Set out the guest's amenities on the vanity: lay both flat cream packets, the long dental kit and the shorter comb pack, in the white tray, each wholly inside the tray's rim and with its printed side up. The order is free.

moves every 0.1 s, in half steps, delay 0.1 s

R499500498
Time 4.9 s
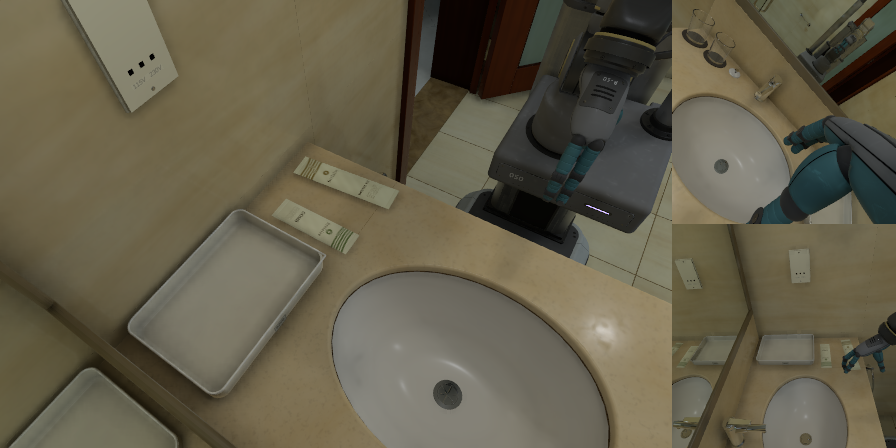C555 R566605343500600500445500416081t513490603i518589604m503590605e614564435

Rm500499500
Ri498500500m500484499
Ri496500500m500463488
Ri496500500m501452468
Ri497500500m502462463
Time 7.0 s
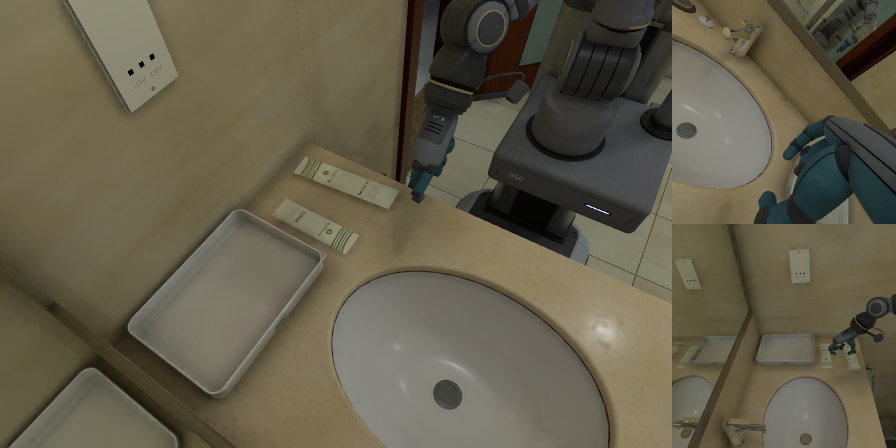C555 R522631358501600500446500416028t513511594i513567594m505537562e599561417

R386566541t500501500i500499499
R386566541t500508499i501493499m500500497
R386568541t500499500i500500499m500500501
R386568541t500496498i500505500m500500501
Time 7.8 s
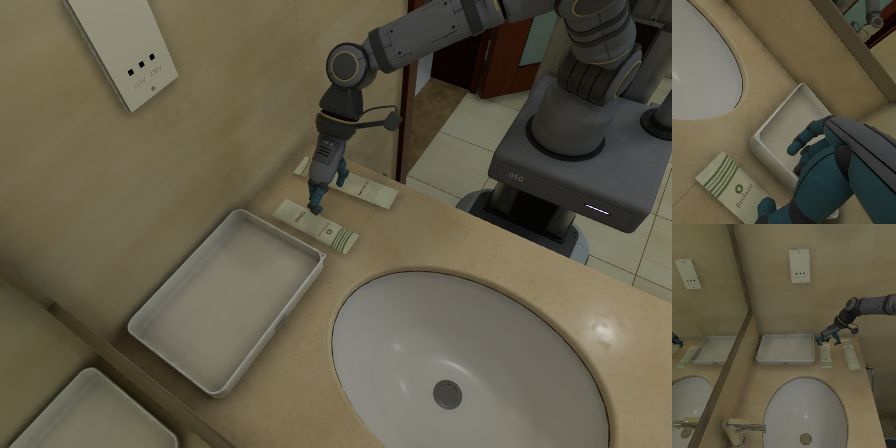C555 R485653371500600501446501416034t513508592i513571593m505537562e569577395

R432572524
R460570514
R481554505
hold
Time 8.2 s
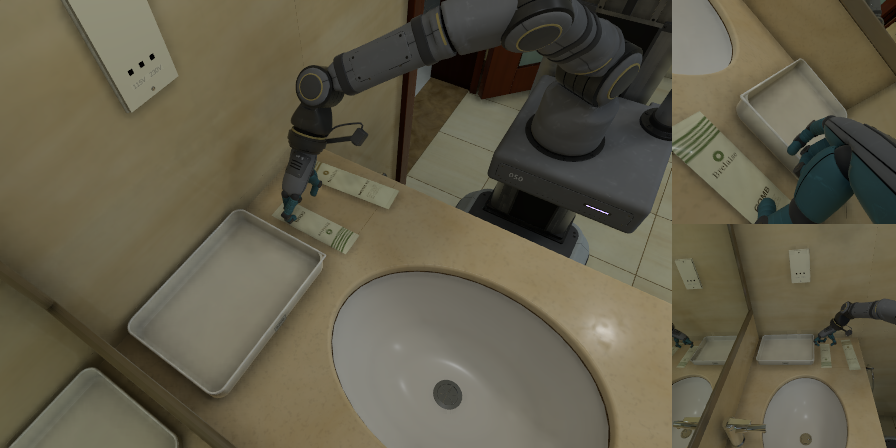C555 R476664374500600500446500416034t513507592i513571593m505537562e559586395

hold
R500502500
R502500499500498500500
hold
hold
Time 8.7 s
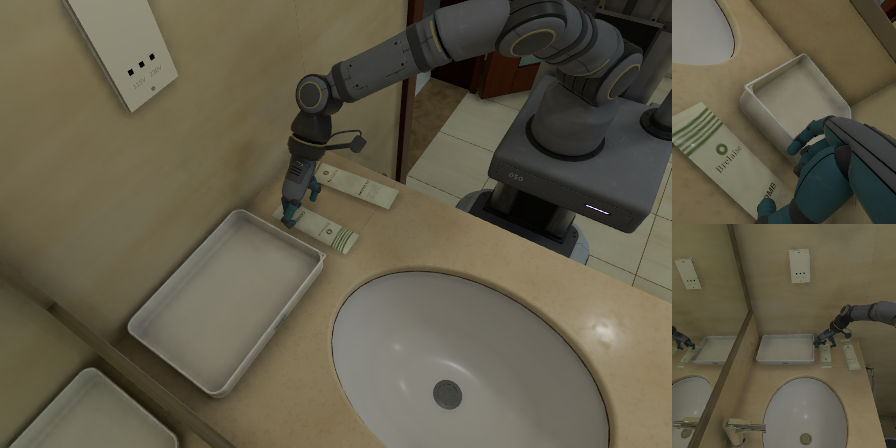C555 R476666374500600500446500416034t513507592i513571593m505537562e558587395

R503508500500500500500
R506518501
R507528499500502500500
R506530498
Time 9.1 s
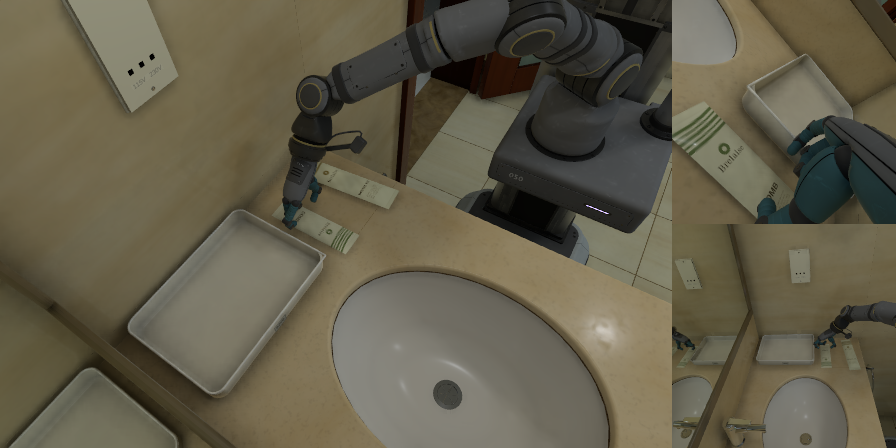C555 R476667374500600500447500415034t513507592i513571593m505537562e558587395

R504532499
R500532500
R500532500
R500528500e492516493
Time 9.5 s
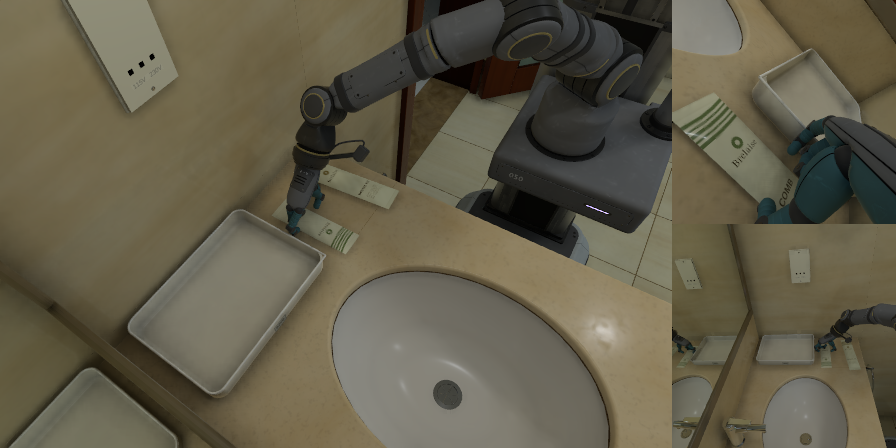C555 R477672374500600500446500416034t513507592i513571593m505537562e557588395

R500518500
Ri499500500
hold
Rt500500501
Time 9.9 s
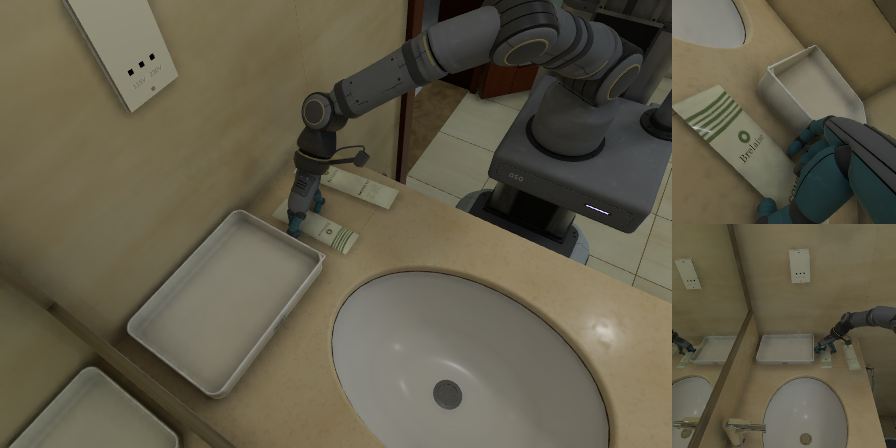C555 R477675374499600500446500416034t513507592i513571593m505537562e556590394

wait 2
Rt501506499i501494499
Rt501512499i501488499
Rt500505500i500498500
R500508500t500503499i500498499m500500498
Rm500500497
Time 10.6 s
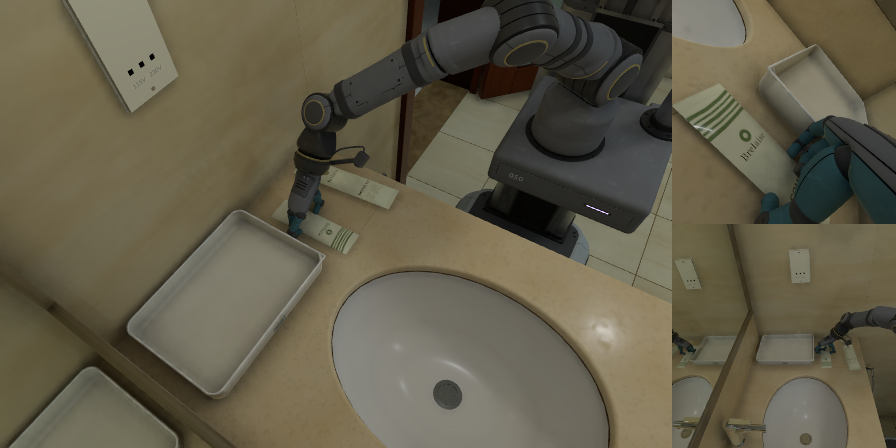C555 R477675374500600500446500416027t513512591i513567592m505537562e556590394

Rt500505499i500495499
Rm500500497
hold
hold
R500484500m500500498
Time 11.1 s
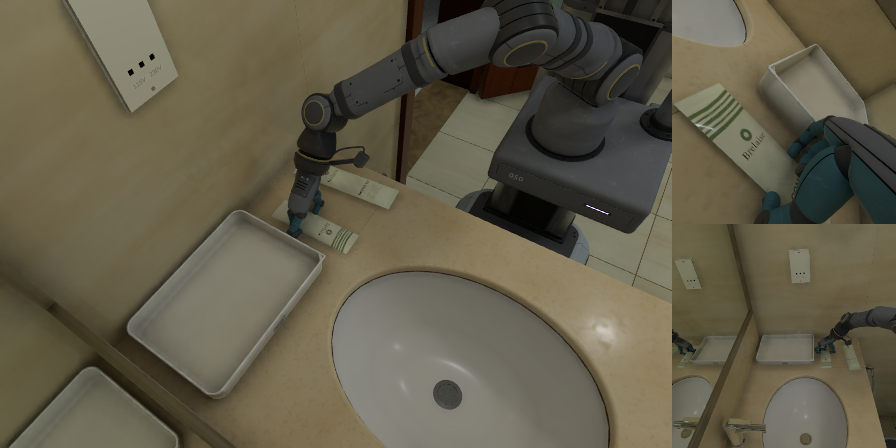C555 R477675374500600500446500416026t513513590i513566591m505537558e556590394

R500460500
R496420498499504498500
R492394493497512497500
R483398485495524494500
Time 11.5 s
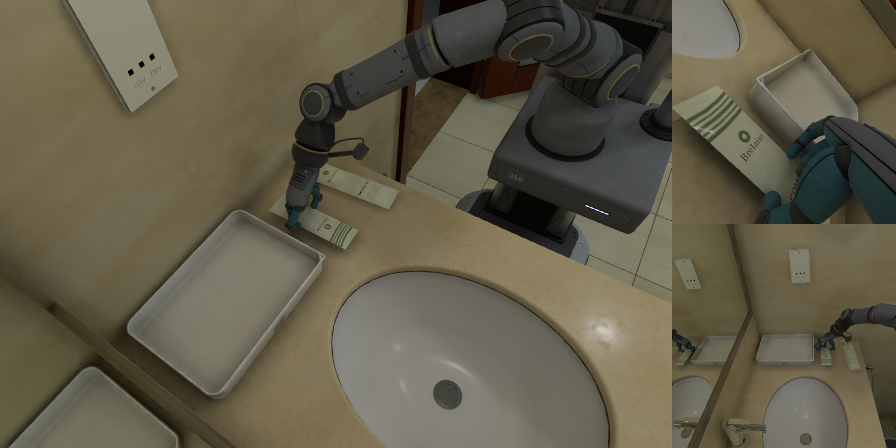C555 R476668374500600500445500416025t513513591i513565591m505537557e558588394

R474420480494536492500
R468448477492544491500t501505499i501495499m500500499
R466468476490548490500
R467484475490548490500t501506499m500500498
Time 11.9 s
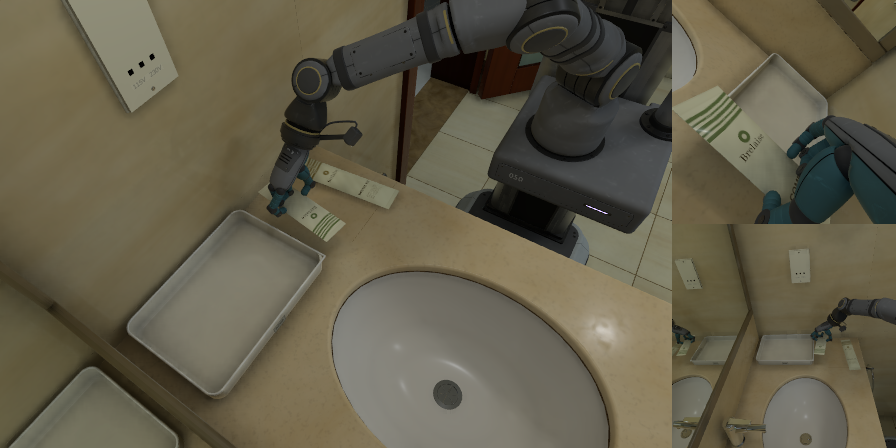C555 R473655371504600496430500429025t513514591i513565591m505537556e561585393

R467494475488548492500
R467498475489550493500
R467500475488550494500m500501498
R467500475488550494500
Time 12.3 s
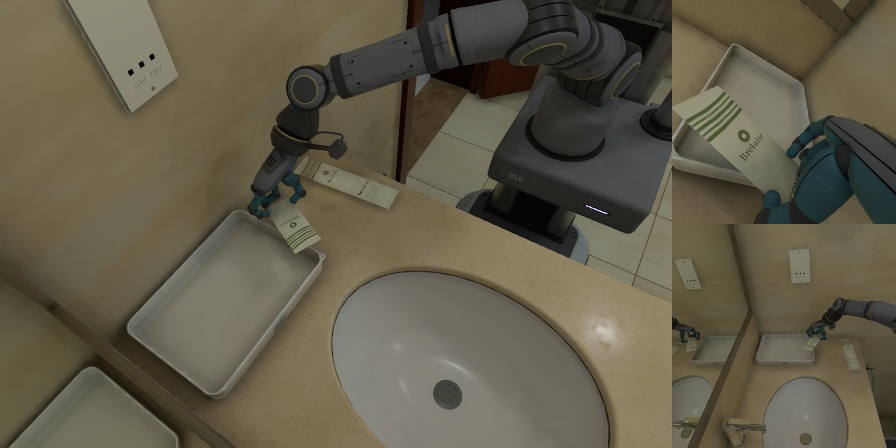C555 R467654367507599488413500451025t513514591i514565591m505537555e561587390

R467500475486548496500
R467500475487548497500e499528467
R467500475486548499500e501530466
R469500474486548499500
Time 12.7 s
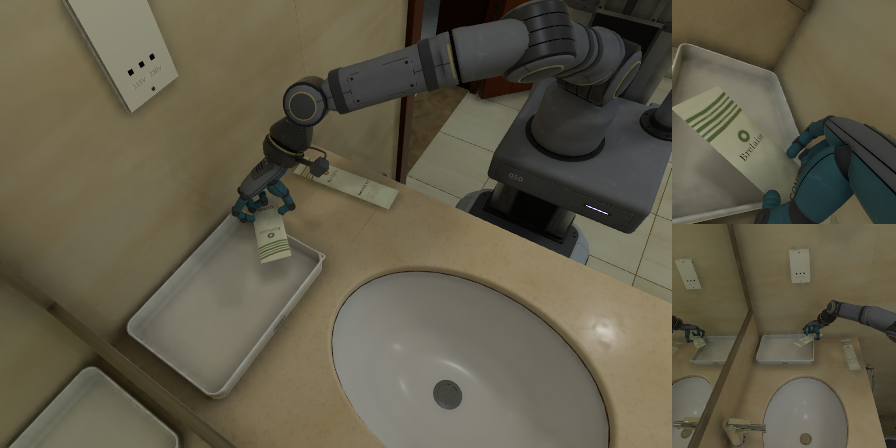C555 R462654362506598479403501477025t513514591i514565591m505538553e561591386

R470500475487548500500
R470500475486548501500
R469500474486550501500
R469500474487550503500
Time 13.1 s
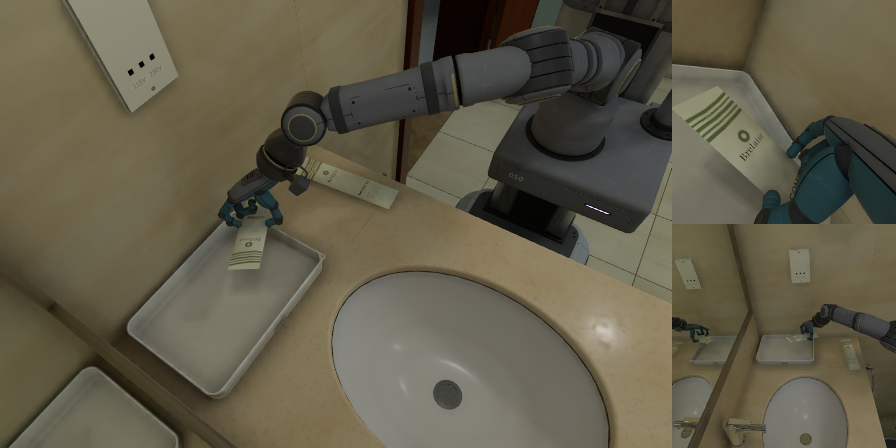C555 R457654358499596471400500504025t513514591i514565591m505538553e561597380

R469500474487550503500
R470500475487548506500
R470500475487548506500
R470500475487548506500
